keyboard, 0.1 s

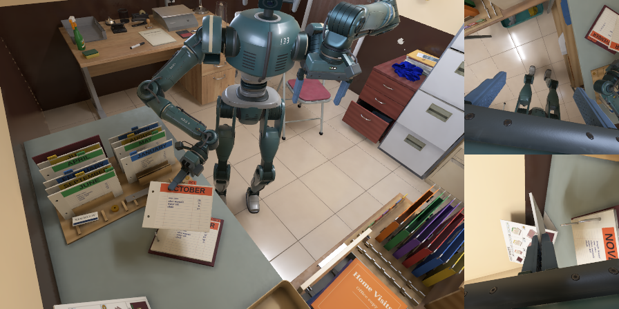R -141 709 508, -54 33 -77, 1 92 39, 3. L 268 399 608, 0 100 0, -100 0 -4, 110. Base. Camera 889, 6 73 69, 100 -8 0

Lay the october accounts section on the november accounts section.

R> d7 f15 s6 k4 e2 l1 x3
